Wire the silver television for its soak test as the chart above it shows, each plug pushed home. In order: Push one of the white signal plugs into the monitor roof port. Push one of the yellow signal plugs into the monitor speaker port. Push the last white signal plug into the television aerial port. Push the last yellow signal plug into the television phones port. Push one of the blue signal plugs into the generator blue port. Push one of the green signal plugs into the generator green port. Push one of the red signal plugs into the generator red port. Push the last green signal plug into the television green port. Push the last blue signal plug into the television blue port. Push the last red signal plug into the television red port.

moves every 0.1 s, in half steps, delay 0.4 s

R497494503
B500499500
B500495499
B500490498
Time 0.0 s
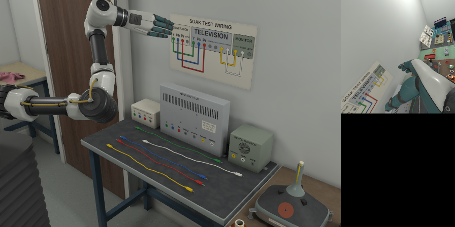C527 R487561554545537581588501452096t515488623i521606624m504606625r487607622l472604602e443608479

R502498500 B500484497
B501479496
B501475495
B501470494
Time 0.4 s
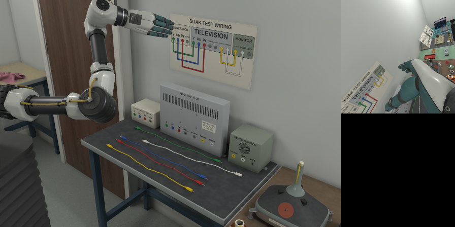C527 R488560553545537581587500452096t515488623i521606624m504606625r487607622l472604602e444608478

B500466493
B501462492
B501459491
B501456491
